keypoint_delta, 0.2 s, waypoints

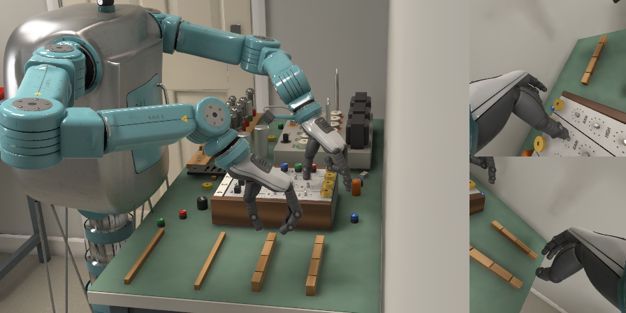R 36 510 988, -1 100 0, 97 1 -23, 30, tips 15 24 124, 24 69 126, 6 69 125. L 170 540 1239, -1 100 0, -75 0 66, 64, tips 15 8 124, 15 -100 125, 6 -43 75. Base. Camera 643, -2 36 93, 100 6 0

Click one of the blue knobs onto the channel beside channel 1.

R500500500t500500500i500501500m500500500 L516498532504501470489501518t500486500i500515500m500500500 B500500500
